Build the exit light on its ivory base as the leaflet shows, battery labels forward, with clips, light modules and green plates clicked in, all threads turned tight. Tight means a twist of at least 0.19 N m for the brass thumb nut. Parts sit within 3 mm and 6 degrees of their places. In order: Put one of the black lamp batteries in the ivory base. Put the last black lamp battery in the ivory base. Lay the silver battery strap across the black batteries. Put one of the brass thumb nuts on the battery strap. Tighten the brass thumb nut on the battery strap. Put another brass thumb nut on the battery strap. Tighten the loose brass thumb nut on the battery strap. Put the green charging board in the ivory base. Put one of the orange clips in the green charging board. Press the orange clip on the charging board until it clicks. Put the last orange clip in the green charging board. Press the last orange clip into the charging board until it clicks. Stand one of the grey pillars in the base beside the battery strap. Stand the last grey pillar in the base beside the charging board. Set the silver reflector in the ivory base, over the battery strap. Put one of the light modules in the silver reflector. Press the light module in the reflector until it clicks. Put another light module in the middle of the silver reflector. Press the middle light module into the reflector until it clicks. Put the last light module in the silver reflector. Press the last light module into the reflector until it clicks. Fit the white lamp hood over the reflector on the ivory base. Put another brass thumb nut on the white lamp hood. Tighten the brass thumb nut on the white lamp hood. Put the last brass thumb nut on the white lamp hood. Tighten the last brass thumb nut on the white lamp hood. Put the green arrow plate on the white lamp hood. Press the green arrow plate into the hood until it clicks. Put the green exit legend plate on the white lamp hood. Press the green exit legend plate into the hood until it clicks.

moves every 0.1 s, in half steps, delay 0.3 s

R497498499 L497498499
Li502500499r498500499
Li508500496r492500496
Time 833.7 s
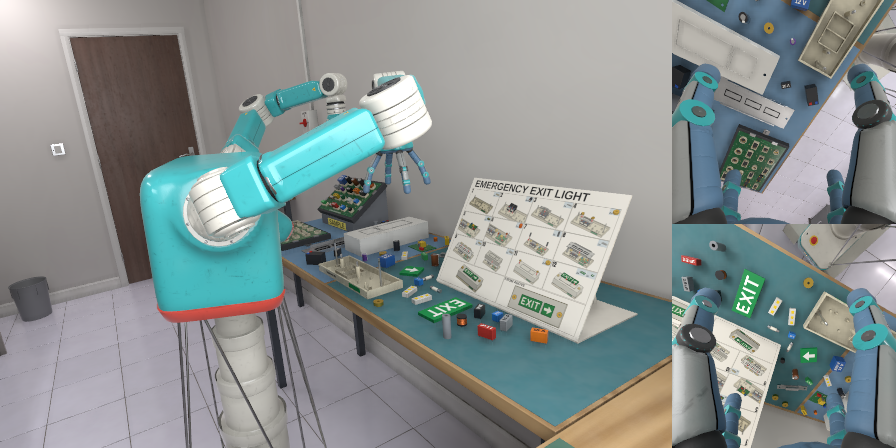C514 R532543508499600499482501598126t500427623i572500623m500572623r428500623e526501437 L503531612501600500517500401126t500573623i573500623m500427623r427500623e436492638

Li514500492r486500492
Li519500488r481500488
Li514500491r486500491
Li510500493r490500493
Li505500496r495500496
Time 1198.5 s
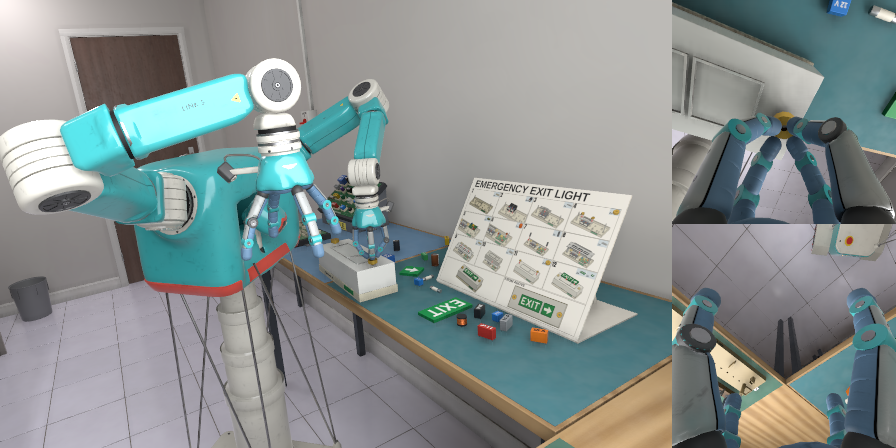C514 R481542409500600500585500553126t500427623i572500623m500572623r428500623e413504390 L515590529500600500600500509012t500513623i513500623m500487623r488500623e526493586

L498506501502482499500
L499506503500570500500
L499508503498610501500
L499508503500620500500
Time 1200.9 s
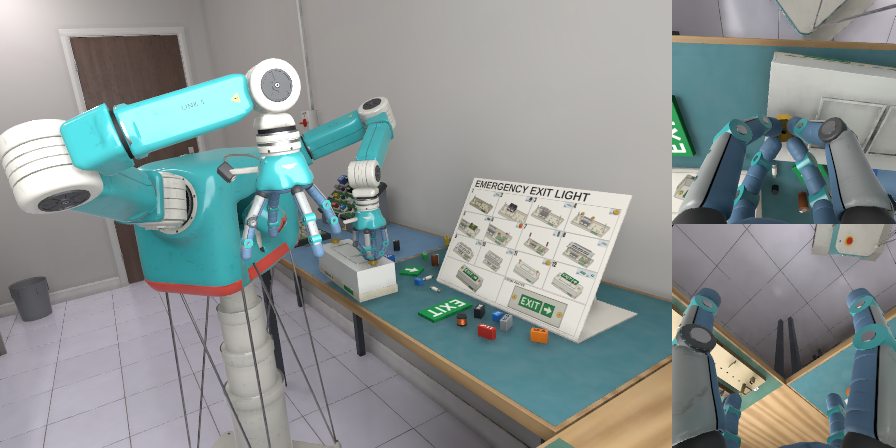C514 R481542410500600500585500553126t500427623i572500623m500572623r428500623e413504390 L515591529500600500407500537012t500513623i511500623m500488623r487500623e532505592

L498508501501620502500m500498502e504510503
L498508501501612502500i505500502e504514498
L498508501501572502500
L498508501501530502500
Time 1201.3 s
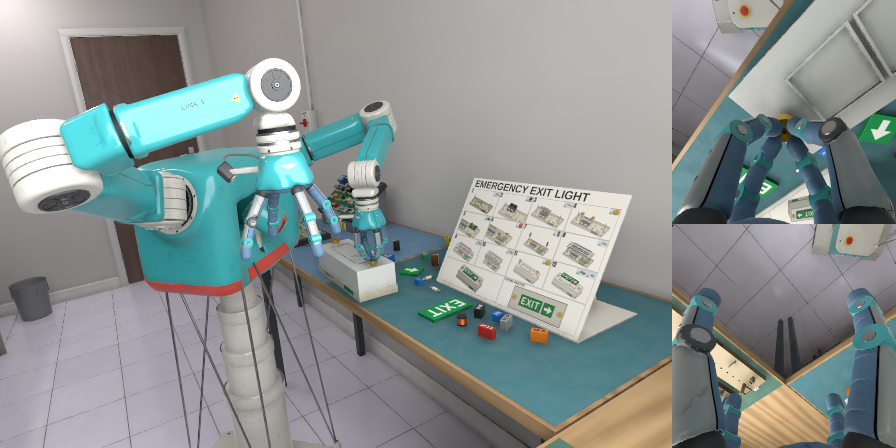C514 R481541410500600500585500553126t500427623i572500623m500572623r428500623e413504390 L515591529500600500470500595012t500513623i511500623m500488623r487500623e533508593

hold
Li505500502m500496502
L499506503500494500500
L499498503500452500500
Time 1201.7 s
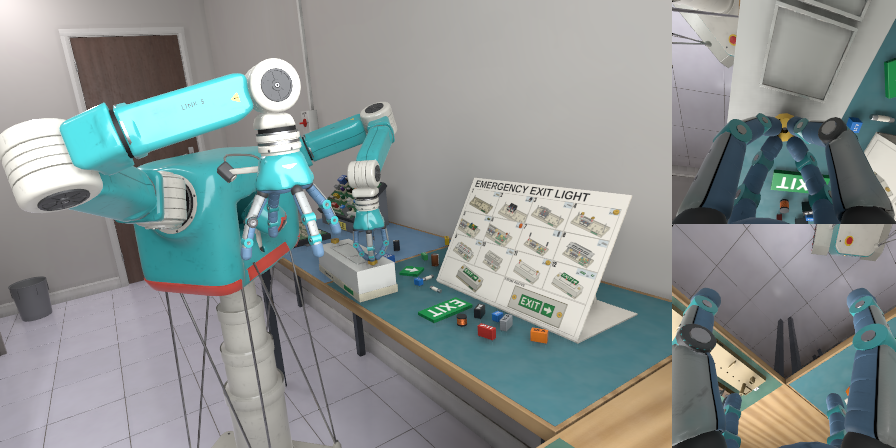C514 R481541410500600500585500553126t500427623i572500623m500572623r428500623e413504390 L515591528500600500512500599011t500513623i512500623m500489623r487500623e533509593

L499488503500406500500m500495501
L499488503500386500500i502500501r498500501e495484498
L499494503500382500500i498500499m500500499r501500499e493480495
L498498501500380500500i497500498m500502499r502500499
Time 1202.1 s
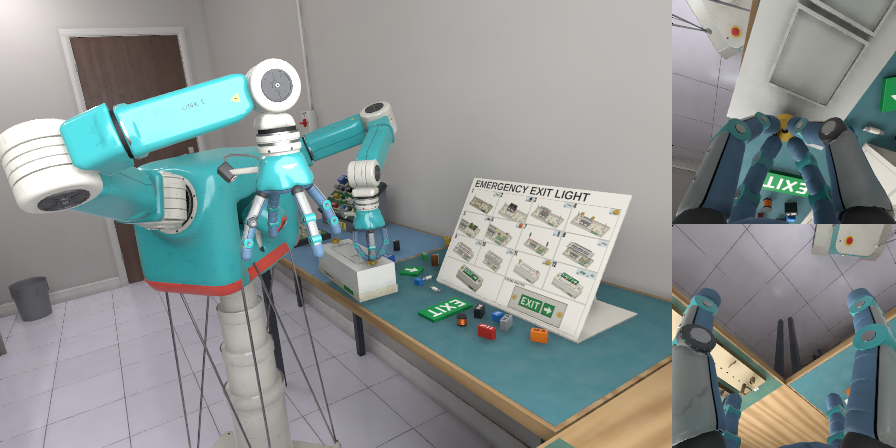C514 R481542410500600500585500553126t500427623i572500623m500572623r428500623e413504390 L515590529500600500488500599013t500513623i515500624m500487624r486500624e533509593

L500498500502380499500r502500499
L500498500502382499500i498500499
L498498501499382498500e496486495
L498498501499382498500m500501500
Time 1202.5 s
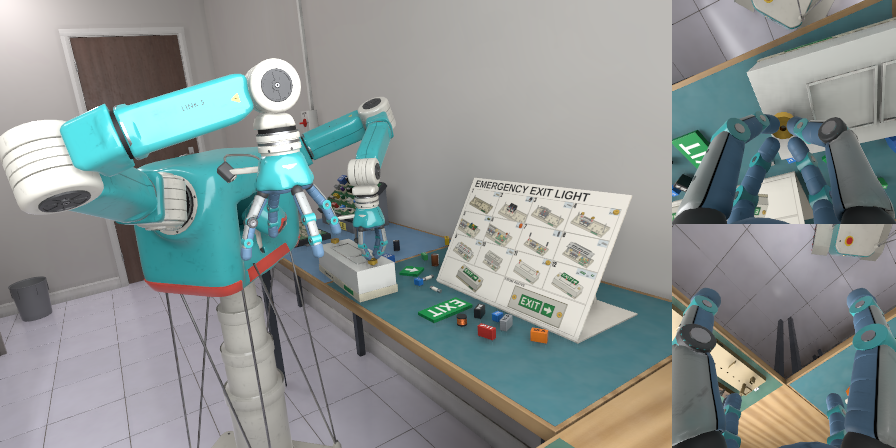C514 R481541410500600500585500553126t500427623i572500623m500572623r428500623e413504390 L515590529500600500410500543014t500513623i514500623m500486623r486500624e532505592

L498496501500382500500
L500498500500382500500e495486494
L500498500499382498500
L498496501499382498500
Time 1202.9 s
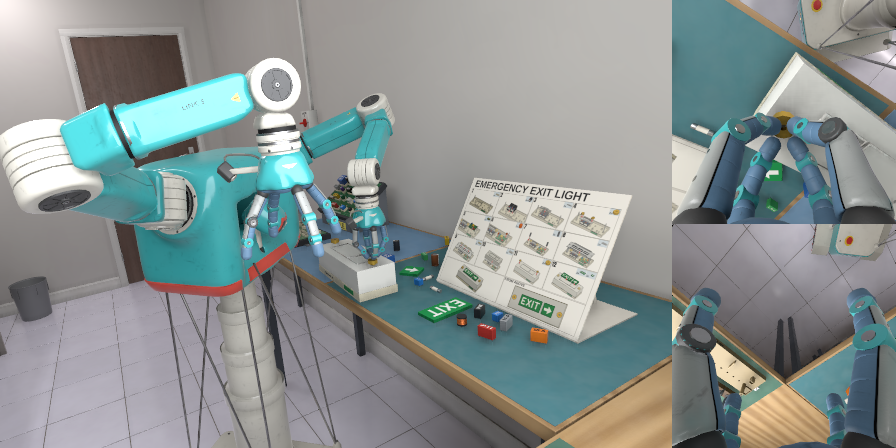C514 R481541410500600500585500553126t500427623i572500623m500572623r428500623e413504390 L515590529500600500405500468013t500513623i513500623m500487623r487500624e531503591

L498498501500382500500e493484490
L498498501500380500500
L497498499502380499500
L498498501502382499500e491484487
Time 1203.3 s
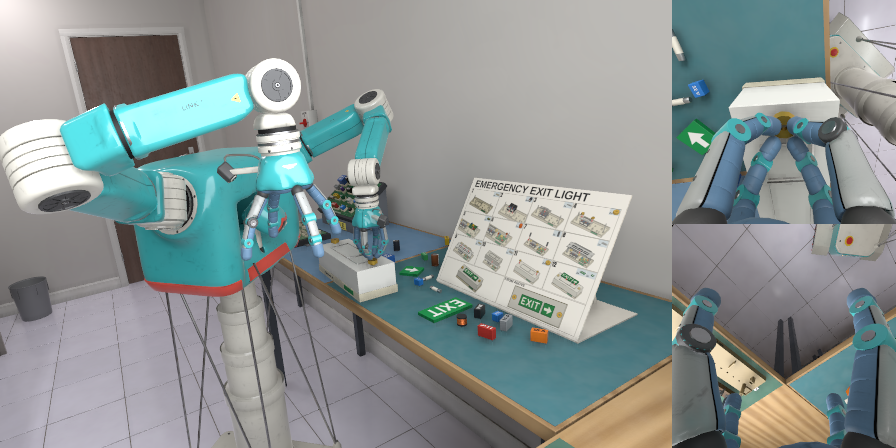C514 R481541410500600500585500553126t500427623i572500623m500572623r428500623e413504390 L515590529500600500476500403013t500513623i513500623m500487623r487500624e529499590

L500498500499382498500
L498496501499382498500e488478488
L498498501500380500500
L498496501500382500500
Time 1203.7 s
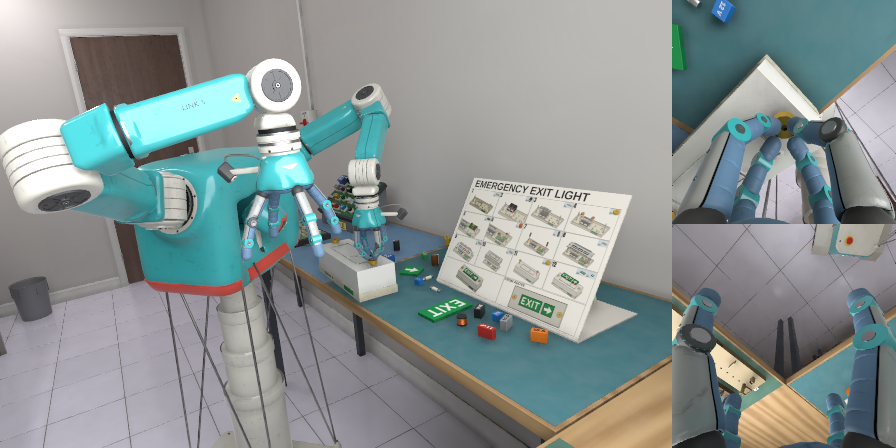C514 R481542410500600500585500553126t500427623i572500623m500572623r428500623e413504390 L515590529500600500561500420013t500513623i513500623m500487623r487500624e528495587

L500496500500380500500e485476483
L498500501500380500500
L498502501502382499500
L498504501502382499500
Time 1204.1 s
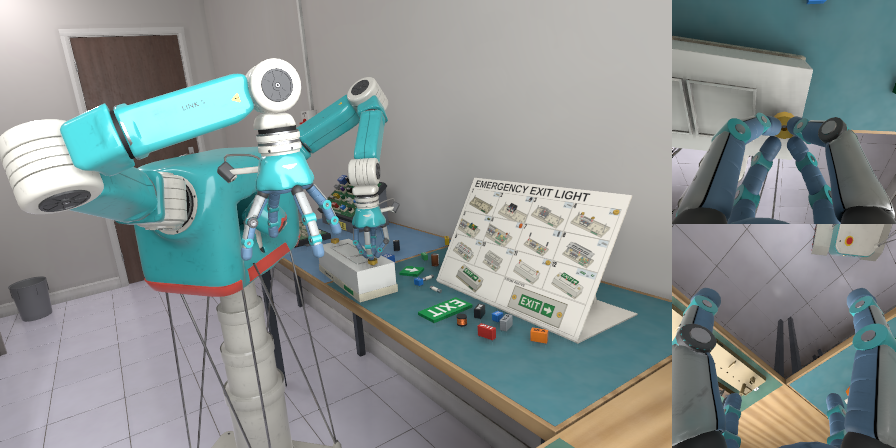C514 R481541410500600500585500553126t500427623i572500623m500572623r428500623e413504390 L515590529500600500599500486013t500513623i513500623m500487623r487500624e526492586

L500504500499398498500
L498506501500482500500
L498506501500568500500
L499506503501610502500
